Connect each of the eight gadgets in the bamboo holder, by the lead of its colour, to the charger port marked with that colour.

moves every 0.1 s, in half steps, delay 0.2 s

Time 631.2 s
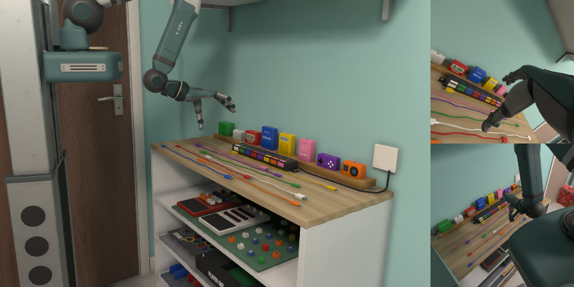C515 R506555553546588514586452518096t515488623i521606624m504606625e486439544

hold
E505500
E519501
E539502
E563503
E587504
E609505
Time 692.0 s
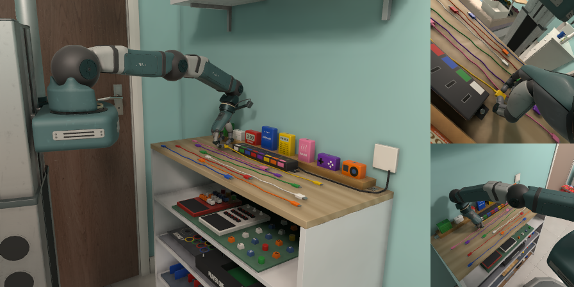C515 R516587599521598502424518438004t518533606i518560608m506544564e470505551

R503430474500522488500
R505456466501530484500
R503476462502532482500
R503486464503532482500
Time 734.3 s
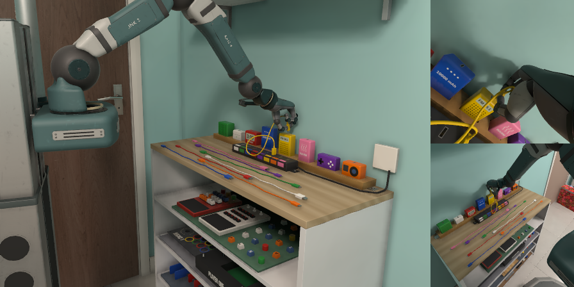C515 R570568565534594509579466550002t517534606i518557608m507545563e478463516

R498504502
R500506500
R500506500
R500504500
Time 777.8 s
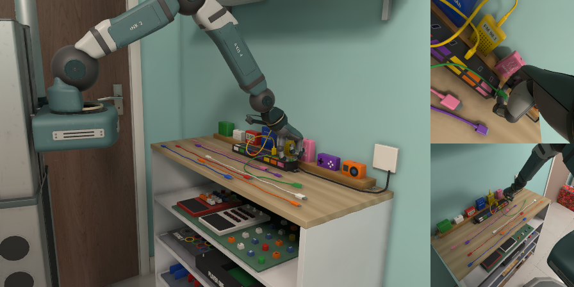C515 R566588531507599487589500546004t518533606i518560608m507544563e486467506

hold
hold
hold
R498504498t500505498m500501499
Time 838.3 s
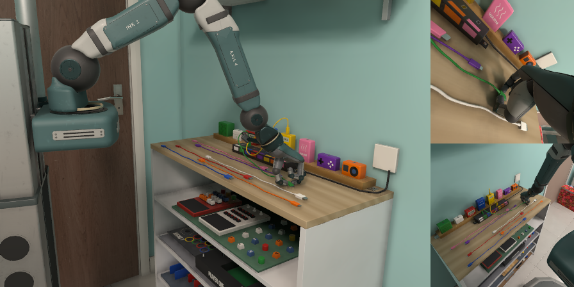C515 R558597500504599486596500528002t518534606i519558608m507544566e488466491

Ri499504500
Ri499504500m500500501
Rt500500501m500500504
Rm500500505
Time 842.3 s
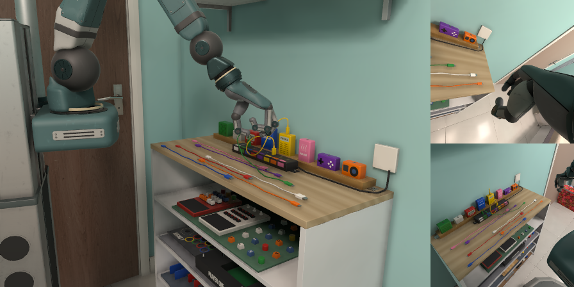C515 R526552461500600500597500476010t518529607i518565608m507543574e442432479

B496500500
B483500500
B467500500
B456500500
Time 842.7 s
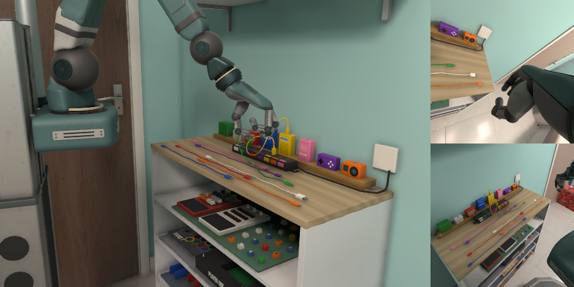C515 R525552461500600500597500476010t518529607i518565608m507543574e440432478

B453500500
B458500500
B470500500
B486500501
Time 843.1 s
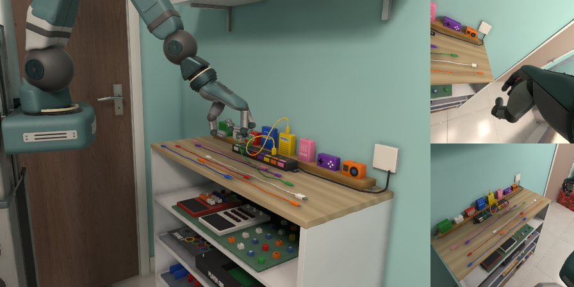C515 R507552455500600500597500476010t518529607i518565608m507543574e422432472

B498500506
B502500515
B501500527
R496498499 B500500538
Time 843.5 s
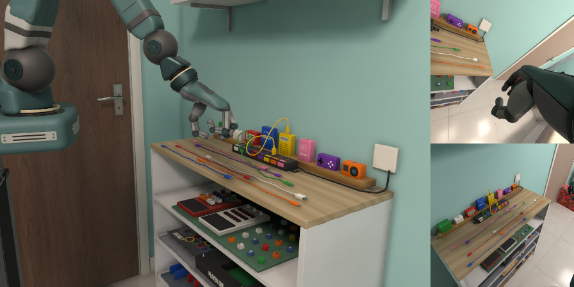C515 R503552455500600500597500477010t518529607i518565608m507543574e419432472

R498498501 B500500548
B500500557
B500500564
B500500570
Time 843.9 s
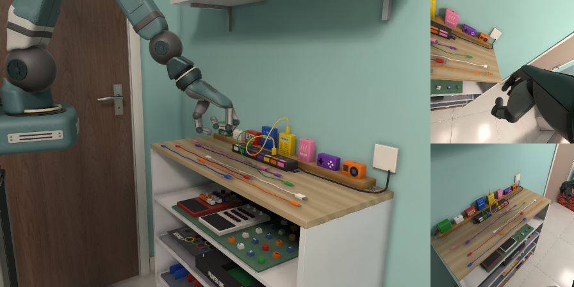C515 R504552471500600500599500489010t518529607i518565608m507543574e418432478

R499500502 B500500575
B500500578
B500500579
B500500580
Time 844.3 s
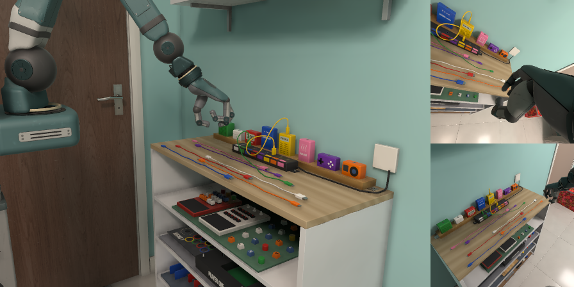C515 R501552498500600500599500510010t518529607i518565608m507543574e416432486

B500500578
B500500575
B500500569
B500500563
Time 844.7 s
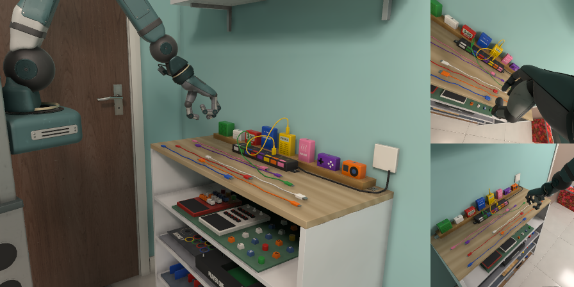C515 R492552526500600500594500533010t518529607i518565608m507543574e412432495

R500500500 B500500555
B500500546
R502500499 B500500535
B500500525
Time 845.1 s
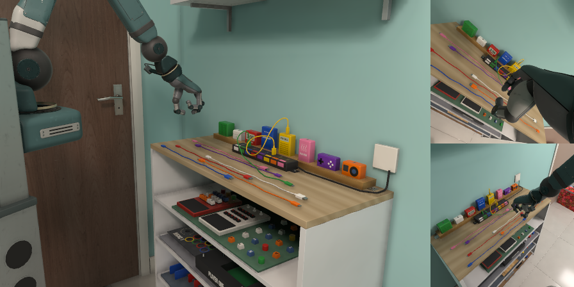C515 R481552546500600500587500550010t518529607i518565608m507543574e408432500

B500500514
R502500499 B503500504
B515500499
R501500502 B530500499
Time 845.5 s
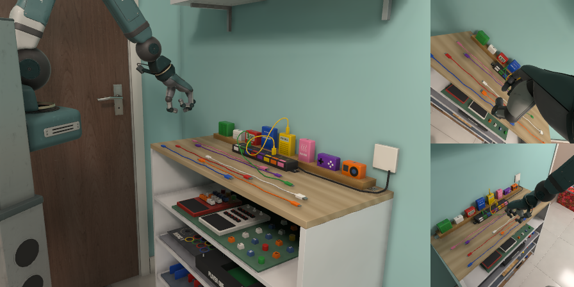C515 R476552552500600500583500555010t518529607i518565608m507543574e407432502

B538500500
B534500500
B520500499
hold
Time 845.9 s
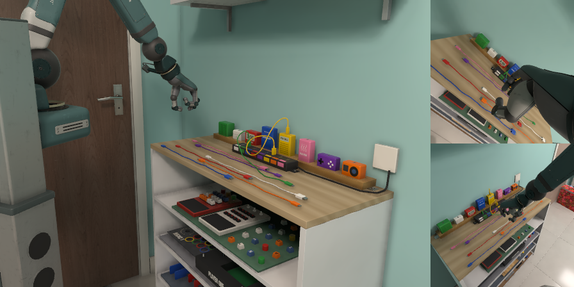C515 R482552564500600500583500555010t518529607i518565608m507543574e413432514

hold
hold
hold
hold
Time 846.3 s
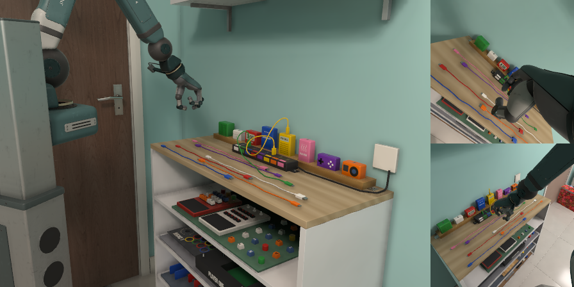C515 R483552565500600500584500555010t518529607i518565608m507543574e414432516

hold
hold
hold
E497500
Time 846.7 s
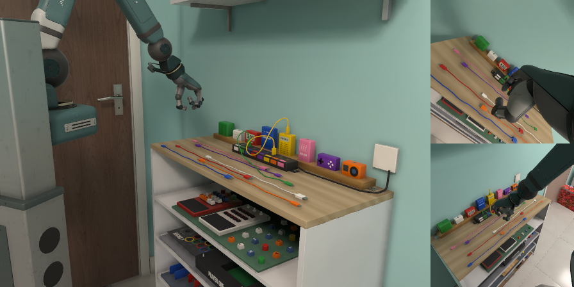C515 R483552565500600500584500555010t518529607i518565608m507543574e414432516

E480500
E450500
E415500
E389500
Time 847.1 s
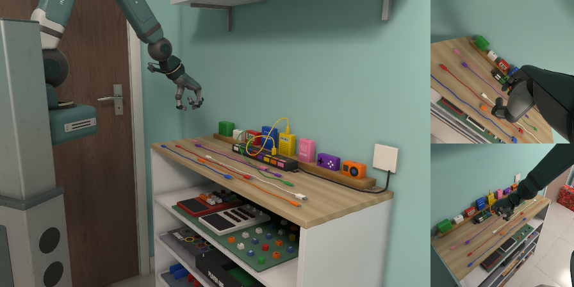C515 R483552566500600500584500555010t518529607i518565608m507543574e414432516

E378500
E385500
E410500
E445500
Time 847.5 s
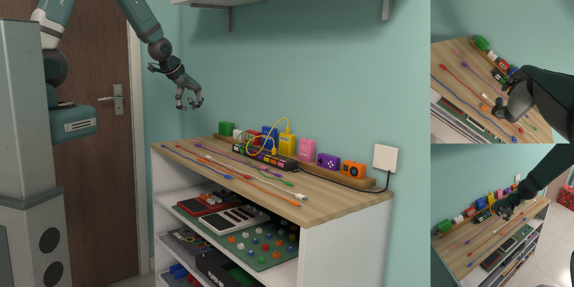C515 R483552566500600500584500555010t518529607i518565608m507543574e414432516

hold
hold
hold
hold
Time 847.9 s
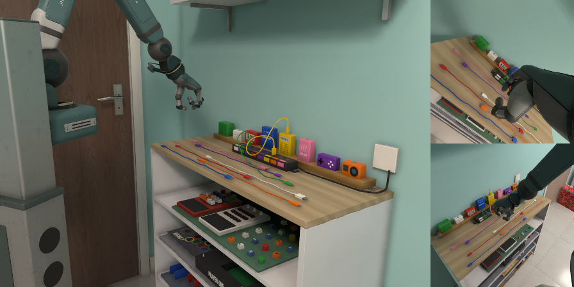C515 R483552566500600500584500555010t518529607i518565608m507543574e414432516

hold
hold
R533508472497506497500t500501499i500499499
R568516444495510495500t500501500i500499500
R583518432493512494500i500499500
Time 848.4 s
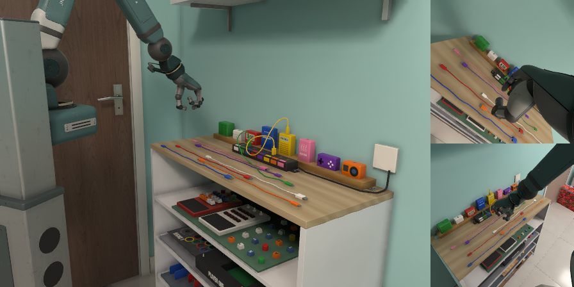C515 R486552563501600499584500554010t518529607i518565608m507543574e415432516

R584518430493512496500
R583518428491512495500
R583520428491510493500
R583520426491508493500
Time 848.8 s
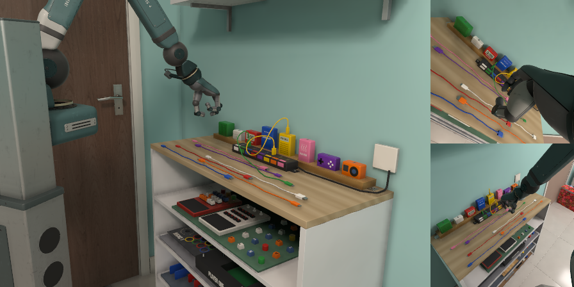C515 R503556549504600494589499546009t518530607i518564608m507543574e425436515

R583518426491508495500
R583518428491508495500
R583518428491506495500
R582520429491506495500
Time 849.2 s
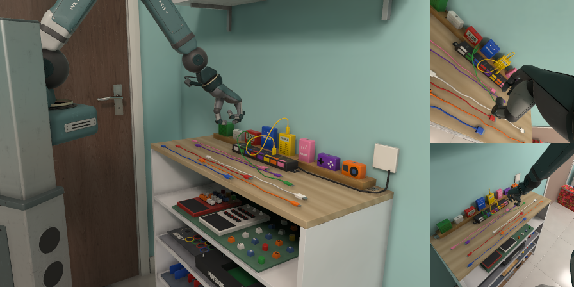C515 R521560535506599488591499541009t518530607i518564608m507543574e437441512

R580520431491504495500
R575526432491502495500
R572532437491502495500
R566540442493502496500
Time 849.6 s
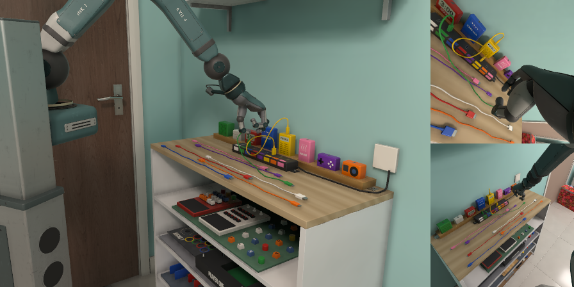C515 R538565520508598481592499538009t518530607i518564608m507543574e448449508

R559544446493500496500
R551548452493498496500
R545552457493498496500
R542556460492498498500
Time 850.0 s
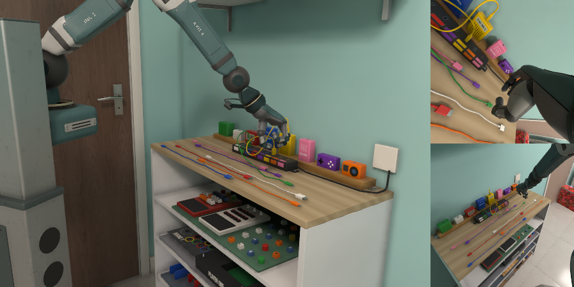C515 R551574509510596476593500538009t518530607i518564608m507543574e458460504

R538552461494498498500
R523532475
R508510492499500498500
hold
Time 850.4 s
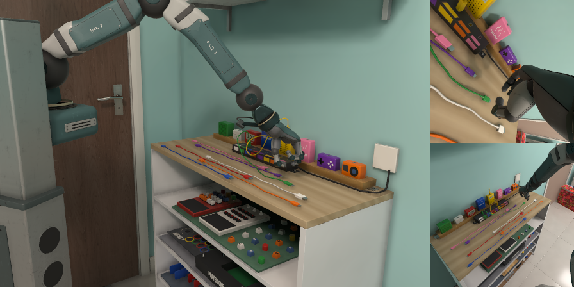C515 R559585501511595472592501538009t518530607i518564608m507543574e465470501

hold
hold
R499522498t500498500i500502500
R497542497
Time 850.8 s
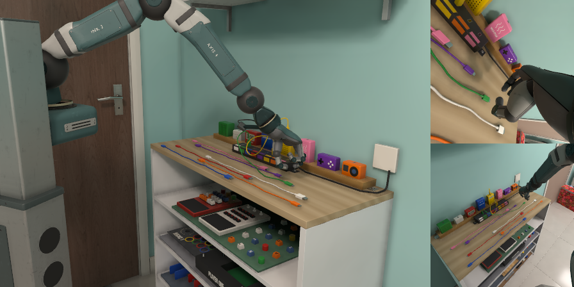C515 R559585501512595471592500539009t518530607i518564608m507543574e466470501

R498548499
R498540499
R498528499
R500518500
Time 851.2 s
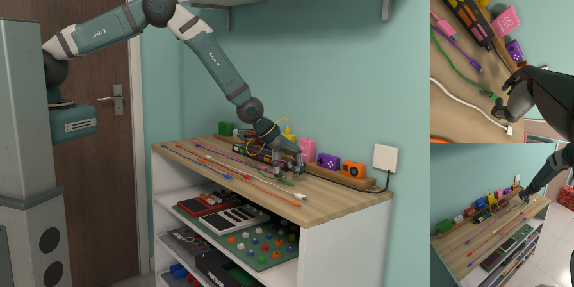C515 R558594501512595471592500538011t518528607i518566608m507543574e469476501

R500514500
R500512500
hold
hold
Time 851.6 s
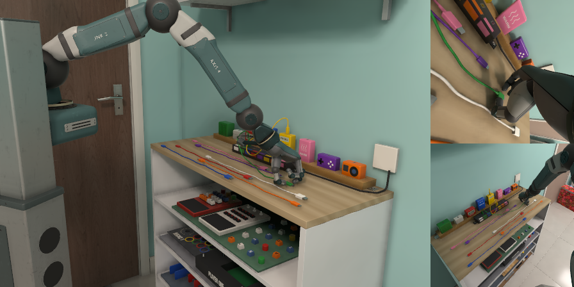C515 R558597501512595471592500538011t518528607i518566608m507543574e470478501

Rt500505500i500495501
hold
hold
Ri501495500
R498504499t500501500i501495500
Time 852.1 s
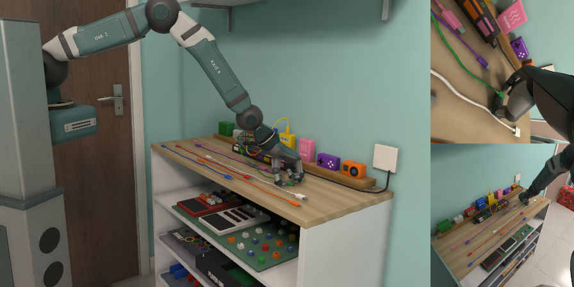C515 R558597501512595471592500538006t518532607i518562608m507543574e470479501

Rt500502500i501497500
Rt500500499i500499499
Rt500502498i500497498m500500497
Rt501505497i501494497
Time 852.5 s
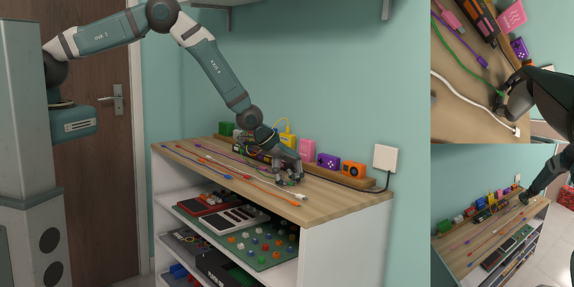C515 R558597501512595471592500538003t518533607i519559608m507543574e470479501

Rm500500497
Rt500506498i501493498m500500497
Rm500500497
Rm500500497
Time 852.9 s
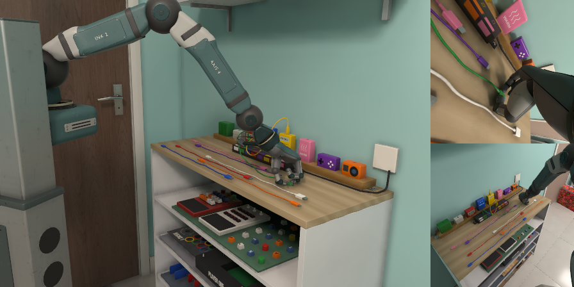C515 R558597501512595471592500538002t518534606i519558607m507544571e470479501

Rt500507497m500500497
R499496498m500500497
R499488498
R500482500t500505497i501494497m500500497
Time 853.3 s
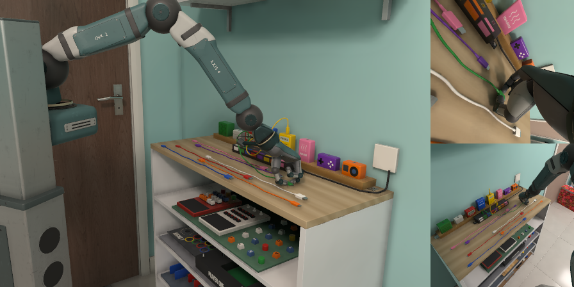C515 R558597501512595471592500538002t518534606i518558608m507544567e470478501

R500480500t500503498i501496498
R500488500t500502499i501497498m500501498
R500496500m500501500
hold
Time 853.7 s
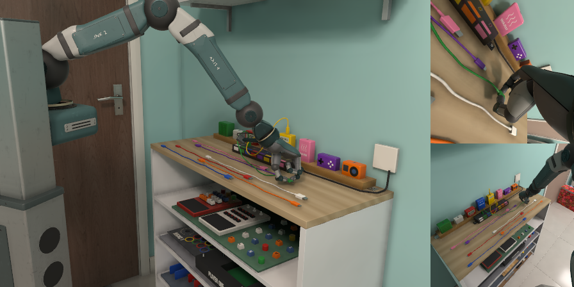C515 R558593501512595471592500538002t518534606i518558608m507544564e468476501

Rm500500501
hold
hold
R499460502
R494424507
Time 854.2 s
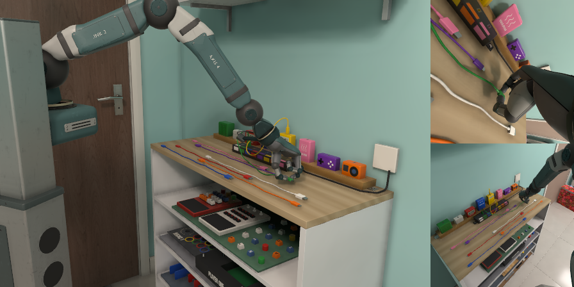C515 R558593501512595471592500538002t518534606i519558608m507544565e468476501

R479422530504500501500
R465446552507498504500
R469468572507496504500
R483484583507494504500t500503499i500496498
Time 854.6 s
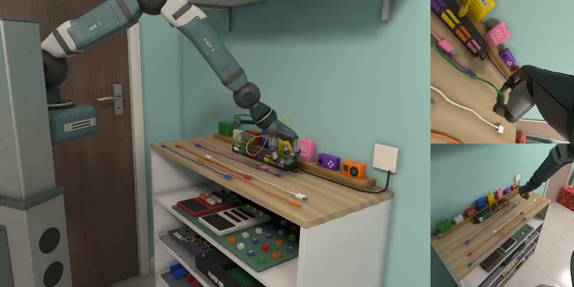C515 R554579507511596474592500539002t518534606i519558608m507544565e462464504

R514494583505492504500t500502499i500497498
R544500579504492501500
R563502574502492501500
R563502563500492500500i501496498
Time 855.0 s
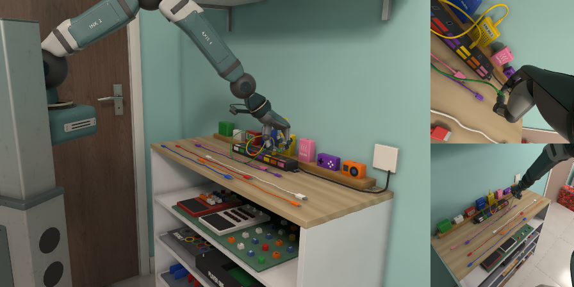C515 R556577524511597478590500544002t518534606i518558608m507544565e462466511

R539500540t501503499
R513500514t501504498i501495497m500500499
Ri501496498
R499498502t500502499i500497499
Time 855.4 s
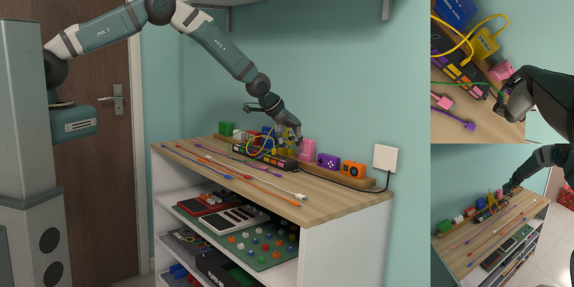C515 R565577532511597478588501547002t518534606i519558608m507544564e466473514

hold
R500500500500500500500m500500501
R500500500
hold
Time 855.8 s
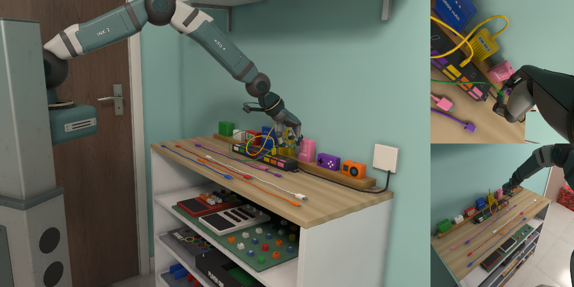C515 R565577532511597479588500547002t518534606i518558608m507544564e466473514

R501504498
R503526488500502500500
R507548481
R506552485500502500500
R502540494
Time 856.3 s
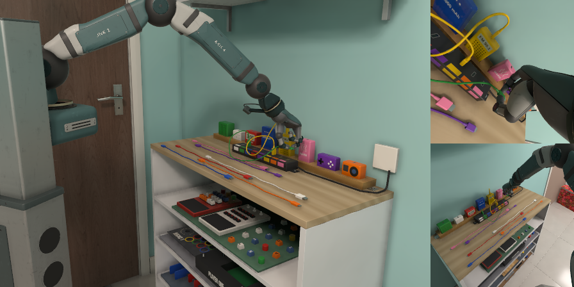C515 R566581531511597478589500546002t518534606i518558608m507544565e468476514

R500526500
R500518500
R500510500
hold
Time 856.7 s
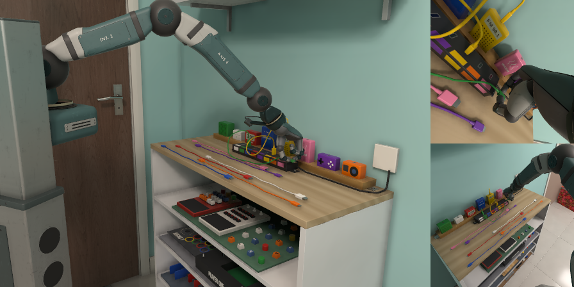C515 R566589530511597478589500546002t518534606i518558608m507544565e470481514

hold
hold
R501504498
R501508498t500501500m500500501
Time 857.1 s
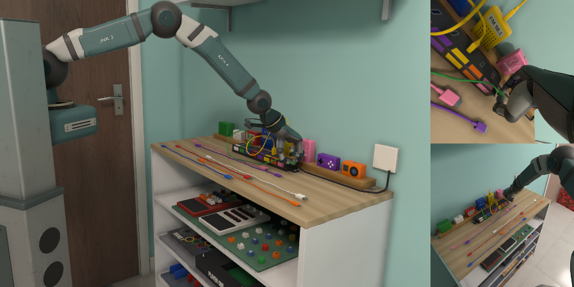C515 R566590530511597478589500546002t518534606i518558608m507544565e470481514

R500510500m500500502
R500510500
R498510499m500500502
R500510500
